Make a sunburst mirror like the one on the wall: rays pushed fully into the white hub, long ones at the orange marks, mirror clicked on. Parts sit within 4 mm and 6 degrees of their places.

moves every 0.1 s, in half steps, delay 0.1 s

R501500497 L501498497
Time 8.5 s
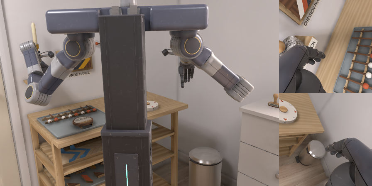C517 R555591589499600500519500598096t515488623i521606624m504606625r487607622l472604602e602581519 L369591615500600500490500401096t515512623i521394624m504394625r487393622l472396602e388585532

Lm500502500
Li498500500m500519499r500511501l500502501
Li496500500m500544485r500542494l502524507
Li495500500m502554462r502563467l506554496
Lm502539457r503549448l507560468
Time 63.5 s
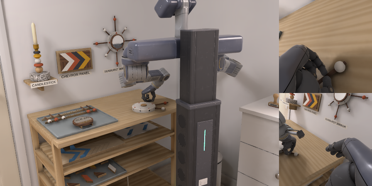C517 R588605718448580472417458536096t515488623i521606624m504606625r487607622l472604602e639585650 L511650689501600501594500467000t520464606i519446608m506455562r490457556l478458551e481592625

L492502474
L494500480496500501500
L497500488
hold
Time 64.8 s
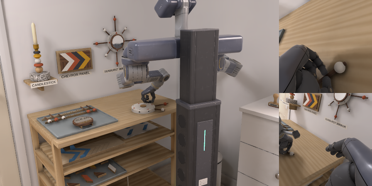C517 R588605718448580472417458536096t515488623i521606624m504606625r487607622l472604602e639585650 L511650684500600498594499466000t519464606i519446608m506455562r490457556l478458551e478593624

L501500497l501501501
hold
hold
L497498492r500500501
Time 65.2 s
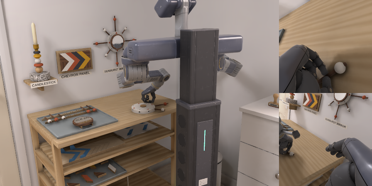C517 R588605718448580472417458536096t515488623i521606624m504606625r487607622l472604602e639585650 L511650684500600498594499466000t518464606i519446608m506455563r490457556l478459552e478592624

L497498488m500501501
L494498487
L494500487
hold
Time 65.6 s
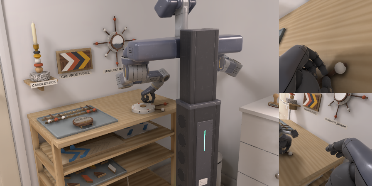C517 R588605718448580472417458536096t515488623i521606624m504606625r487607622l472604602e639585650 L511650682500600498594499466000t518464606i519446608m506456564r490457557l478459552e477593623

hold
hold
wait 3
L501500497
hold
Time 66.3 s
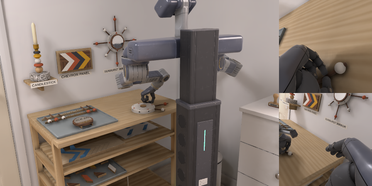C517 R588605718448580472417458536096t515488623i521606624m504606625r487607622l472604602e639585650 L511650682500600498594499466000t518464606i519446608m506456564r490457557l478459552e476593623

hold
L496500491500498500500
L495500484
L493500483
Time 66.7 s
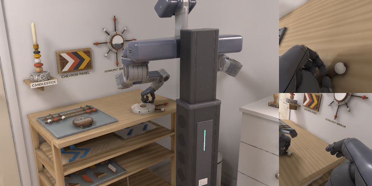C517 R588605718448580472417458536096t515488623i521606624m504606625r487607622l472604602e639585650 L510650681500600498594499467000t518464606i519446608m506456564r490457557l478459552e476593623

L493500486
L496500491
hold
L498500497
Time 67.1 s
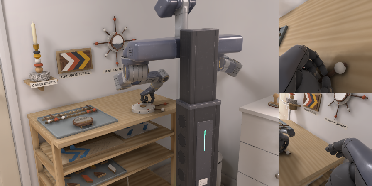C517 R588605718448580472417458536096t515488623i521606624m504606625r487607622l472604602e639585650 L510650679500600498594499467000t518464606i519446608m506456564r490457557l478459552e474594622

hold
Lt500498499i500503498
Lt500499500i500501500
Lt500501500i500499500
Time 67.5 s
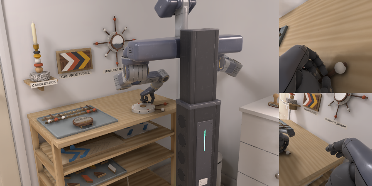C517 R588605718448580472417458536096t515488623i521606624m504606625r487607622l472604602e639585650 L509650679500600498594499467000t518464606i519446608m506456564r490457557l478459552e474594622

Lt500502500i500498500
Lt500503501i500497500
Lt500503500
Lt500501500i500497500m500500501r500500501l500500501
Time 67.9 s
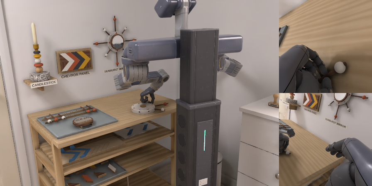C517 R588605718448580472417458536096t515488623i521606624m504606625r487607622l472604602e639585650 L509650679500600498594499467002t518466607i519443608m506456564r490457557l478459552e474595622

Lt499499500m500501505r500500503l500500503
Li499498500m500501507r500502506l500501503
L499496498m500500506r500501504l500500503
L499492498m500500505l501502503
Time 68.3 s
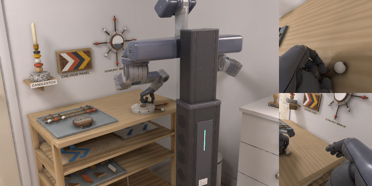C517 R588605718448580472417458536096t515488623i521606624m504606625r487607622l472604602e639585650 L509650679500600498594499467002t518466607i519441608m506457570r490459562l478459555e474595622

L501474497m500500502r500500502l501502503
L501452497m500500502l501501503
L504434495500504500500r500500502l500500502e495468510
L512428492498514501500r500500502e493462512
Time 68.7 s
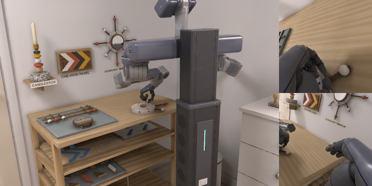C517 R588605718448580472417458536096t515488623i521606624m504606625r487607622l472604602e639585650 L510643679500600498594499466002t517466607i518440608m506457573r490459564l479461558e473592623

L530452488497532502500r500501501l500500501e499472510
L546482482493548504500r500501501e502484506
L555506478493560507500e504496502
L560518478493564507500e504496502
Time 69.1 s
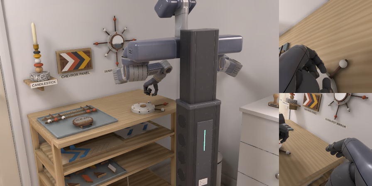C517 R588605718448580472417458536096t515488623i521606624m504606625r487607622l472604602e639585650 L517635676496600495581500441002t517466607i518440608m506457574r490460566l478461560e473586624

L557520477494560506500
L549518480494554506500
L535512487498538504500
L518506491499520503500
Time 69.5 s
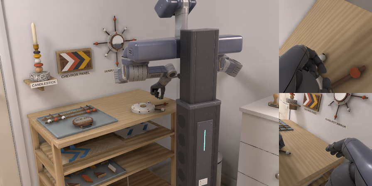C517 R588605718448580472417458536096t515488623i521606624m504606625r487607622l472604602e639585650 L529639672488599493549500413002t517466607i518440608m506457574r490460566l478461560e473586625

L507502493
L501500497
hold
hold
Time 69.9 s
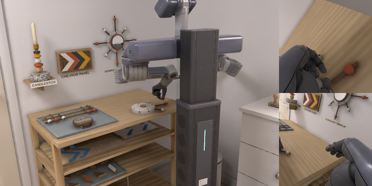C517 R588605718448580472417458536096t515488623i521606624m504606625r487607622l472604602e639585650 L530639671487599494544500410002t517466607i518440608m506457574r490460566l478461560e474586625

L498502497
L498508497
L496522498500498500500
L494534499500496500500
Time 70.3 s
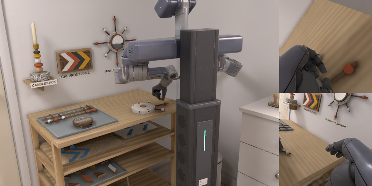C517 R588605718448580472417458536096t515488623i521606624m504606625r487607622l472604602e639585650 L530641671487599494544500410002t517466607i518440608m506457574r490460566l478461560e474587625

L497538499501496497500e502514496
L497536499t500496500i500504500
L496524498500498500500i501505500
L498512497t500496500i501505500
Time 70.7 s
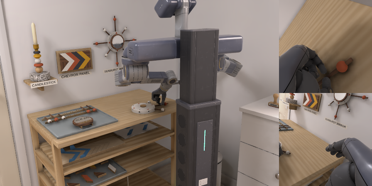C517 R588605718448580472417458536096t515488623i521606624m504606625r487607622l472604602e639585650 L530649672488599493546499411000t517464607i518442608m506457574r490460566l478461560e474590624

Lt500502500i501505500
Lt500501499i500502499
Lt501498498i500503498m500500498r500500498l500500498
L498502497t501494497i501504497m500500497r500500497l501500497
